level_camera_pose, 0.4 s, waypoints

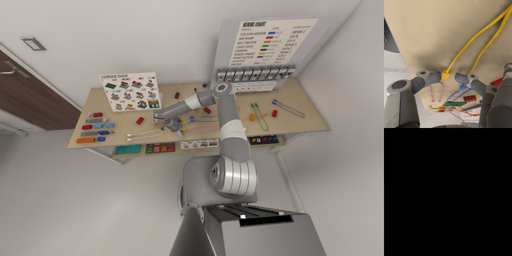R -79 911 477, 41 90 16, -24 -7 97, 28, tips 0 -26 158, 30 124 157, 0 24 160, -30 125 157. Base. Head -4 62. Camera 925, 0 88 47, 100 0 0
R480728369541590516476493597028t500500500i500500500m500500500r500500500 B500500500 E500500

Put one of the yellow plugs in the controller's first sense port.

R481730370541590516476493597027i500501500 E501500
